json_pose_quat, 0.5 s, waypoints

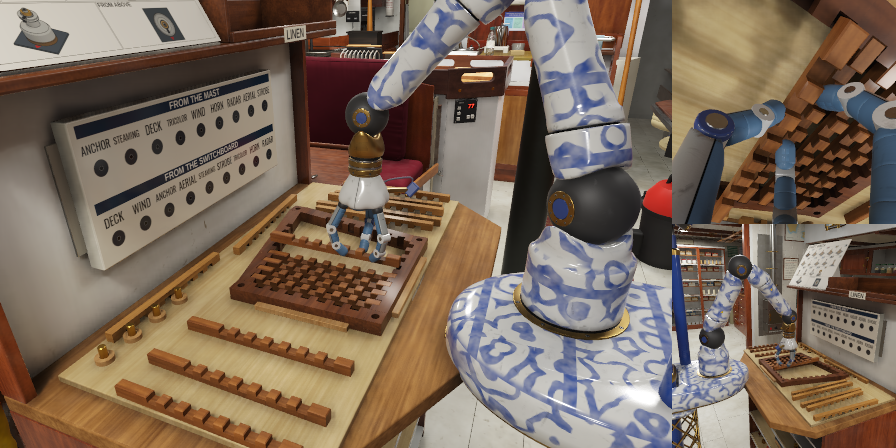R 417 -62 60, 1 6 -100, 0 100 6, 36, tips 0 -7 146, 29 19 146, -30 19 145. Base. Camera 143 676 487, 37 -83 -43, -92 -39 -2
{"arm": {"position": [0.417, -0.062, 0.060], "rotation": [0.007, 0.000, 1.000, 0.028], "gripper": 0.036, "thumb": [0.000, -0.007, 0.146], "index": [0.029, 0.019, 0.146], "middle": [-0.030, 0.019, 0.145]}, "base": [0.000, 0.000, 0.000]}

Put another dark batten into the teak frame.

{"arm": {"position": [0.414, -0.063, 0.050], "gripper": 0.021, "thumb": [0.000, 0.003, 0.140], "index": [0.028, 0.011, 0.144], "middle": [-0.030, 0.012, 0.144]}}
